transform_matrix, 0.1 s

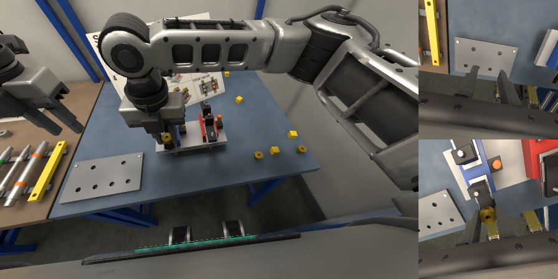R 334 77 133, 0 0 -100, -2 -100 0, 26. L 344 284 187, 0 0 -100, 2 -100 0, 36. Base. Head -6 54. Camera 112 -7 425, 58 -6 -81, -10 -100 0
right matrix: 1.000 -0.020 0.005 0.334 -0.020 -1.000 0.002 0.077 0.005 -0.002 -1.000 0.133; gripper: 0.026
left matrix: 1.000 0.018 0.002 0.344 0.018 -1.000 -0.001 0.284 0.002 0.002 -1.000 0.187; gripper: 0.036
base: 0.000 0.000 0.000
head: -0.100 0.949

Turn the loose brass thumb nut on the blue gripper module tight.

right matrix: 0.877 -0.481 0.006 0.334 -0.481 -0.877 0.004 0.077 0.004 -0.007 -1.000 0.133; gripper: 0.000
left matrix: 1.000 0.018 0.002 0.344 0.018 -1.000 -0.001 0.284 0.002 0.001 -1.000 0.187
head: -0.100 0.946
